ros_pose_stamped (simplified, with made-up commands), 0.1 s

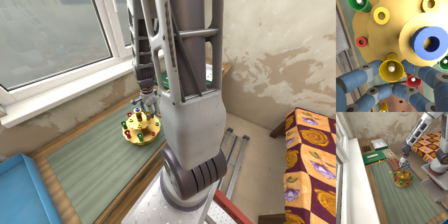R 599 -168 170, 0 0 -100, 99 -17 0, 23, tips 19 -19 145, 18 20 145, -18 7 141, -18 -7 141. Base. Head -53 45. Camera 252 125 623, 43 -56 -71, -80 -60 0
pose: {position: {x: 0.5986, y: -0.1681, z: 0.1697}, orientation: {x: -0.764, y: -0.645, z: -0.001, w: 0.001}}
gripper: {position: 0.0229}
thumb: {thumb_x: 0.0188, thumb_y: -0.0192, thumb_z: 0.1449}
index: {index_x: 0.0184, index_y: 0.0197, index_z: 0.1451}
middle: {middle_x: -0.0184, middle_y: 0.0069, middle_z: 0.1414}
ring: {ring_x: -0.0184, ring_y: -0.0073, ring_z: 0.1412}
base: {forward: 0.0000, left: 0.0000, turn_left: 0.000}
head: {pan: -0.923, tilt: 0.788}

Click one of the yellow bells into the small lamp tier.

pose: {position: {x: 0.5989, y: -0.1684, z: 0.1694}, orientation: {x: -0.764, y: -0.645, z: 0.000, w: 0.000}}
gripper: {position: 0.0362}
thumb: {thumb_x: 0.0188, thumb_y: -0.0277, thumb_z: 0.1459}
index: {index_x: 0.0184, index_y: 0.0282, index_z: 0.1456}
middle: {middle_x: -0.0184, middle_y: 0.0200, middle_z: 0.1444}
ring: {ring_x: -0.0184, ring_y: -0.0199, ring_z: 0.1442}
base: {forward: 0.0000, left: 0.0002, turn_left: 0.000}
